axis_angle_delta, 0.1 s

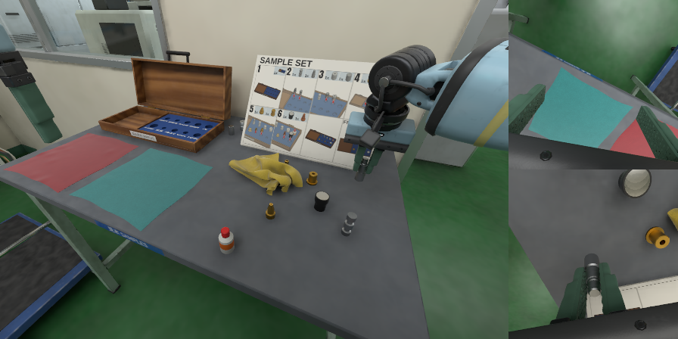R 674 -176 95, 17 -5 -98, 27 96 0, 16. L 461 381 249, 0 0 -100, 0 100 0, 110. Base. Head 8 36. Camera 244 13 377, 80 12 -59, 14 -99 0

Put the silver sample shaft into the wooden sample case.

right position: -1.5 1.2 2.7; rotation: -0.03 0.19 0.98 2.5; gripper: 1.1
left position: 0.0 0.0 0.0
head: -0.1 0.0
